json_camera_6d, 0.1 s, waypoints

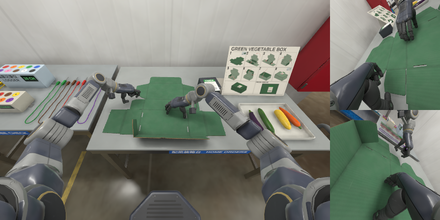R 65 26 728, -1 63 77, -94 -27 21, 89, tips 15 -5 124, 21 98 126, 3 100 124, -12 100 122, -28 100 105. L -203 -64 782, 11 58 80, -84 48 -23, 29, tips 16 -17 107, 16 -77 107, 6 -44 75, -10 -40 66, -21 -39 59. Base. Head 0 50. Camera 590, 0 -64 -77
{"right": {"position": [0.065, 0.026, 0.728], "rotation": [-0.341, 0.725, -0.599, -0.940, -0.269, 0.210], "gripper": 0.089, "thumb": [0.015, -0.005, 0.124], "index": [0.021, 0.098, 0.126], "middle": [0.003, 0.100, 0.124], "ring": [-0.012, 0.100, 0.122], "little": [-0.028, 0.100, 0.105]}, "left": {"position": [-0.203, -0.064, 0.782], "rotation": [0.524, 0.653, -0.547, -0.845, 0.481, -0.235], "gripper": 0.029, "thumb": [0.016, -0.017, 0.107], "index": [0.016, -0.077, 0.107], "middle": [0.006, -0.044, 0.075], "ring": [-0.010, -0.040, 0.066], "little": [-0.021, -0.039, 0.059]}, "base": [0.000, 0.000, 0.000], "head": [0.001, 0.871]}

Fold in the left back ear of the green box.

{"right": {"position": [0.067, 0.034, 0.734], "rotation": [-0.340, 0.716, -0.610, -0.940, -0.259, 0.220], "gripper": 0.085, "thumb": [0.015, -0.002, 0.125], "index": [0.021, 0.097, 0.126], "middle": [0.004, 0.098, 0.125], "ring": [-0.012, 0.100, 0.122], "little": [-0.028, 0.101, 0.104]}, "left": {"position": [-0.202, -0.042, 0.809], "rotation": [0.510, 0.662, -0.550, -0.852, 0.475, -0.218], "gripper": 0.028, "thumb": [0.016, -0.016, 0.107], "index": [0.016, -0.077, 0.107], "middle": [0.006, -0.044, 0.075], "ring": [-0.010, -0.040, 0.066], "little": [-0.021, -0.039, 0.059]}, "base": [0.000, 0.000, 0.000], "head": [-0.005, 0.853]}
